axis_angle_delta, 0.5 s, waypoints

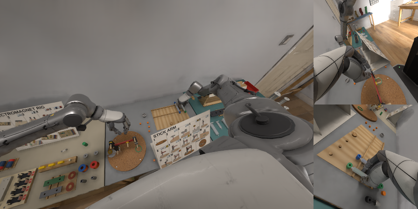R 568 -501 28, -2 -14 -99, 13 98 -15, 10, tips 16 37 134, 26 63 136, 6 64 135, -11 46 60. L 401 42 307, -26 1 -97, 7 100 -1, 11, tips 16 -37 134, 25 -64 136, 7 -64 135, -11 -65 131. Base. Head -24 52. Camera 125 -32 827, 56 -25 -79, -41 -91 0

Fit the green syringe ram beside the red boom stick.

right position: -0.1 0.2 3.0; rotation: 0.73 -0.17 -0.66 0.8; gripper: 0.0; thumb: 0.0 1.2 -0.4; index: -0.1 -0.7 -0.3; middle: 0.0 -0.6 -0.2; ring: 0.0 0.0 0.0
left position: -0.1 0.2 0.1; gripper: 1.1; thumb: 0.0 0.0 0.0; middle: 0.0 0.0 0.0; ring: 0.0 0.0 0.0
base: 0.0 0.0 0.0
